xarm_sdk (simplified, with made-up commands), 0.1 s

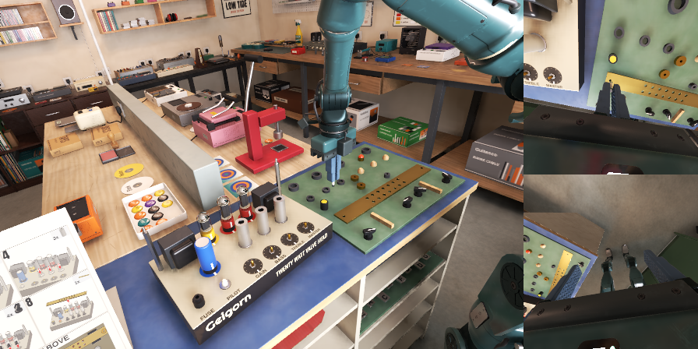R 481 -10 324, 0 0 -100, 0 -100 0, 110. L 174 518 134, 1 0 -100, 74 -67 1, 5. Base. Camera -475 520 542, 82 24 -52, 21 -97 -12
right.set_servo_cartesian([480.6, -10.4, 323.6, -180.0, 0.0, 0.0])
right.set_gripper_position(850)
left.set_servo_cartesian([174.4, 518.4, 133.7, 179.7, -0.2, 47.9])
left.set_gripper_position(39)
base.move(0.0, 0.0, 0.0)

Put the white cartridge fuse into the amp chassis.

right.set_servo_cartesian([480.6, -10.4, 323.8, -180.0, 0.0, 0.0])
left.set_servo_cartesian([128.8, 552.2, 135.7, 180.1, 0.1, 48.4])
left.set_gripper_position(1)
base.move(-0.2, -0.1, 0.0)
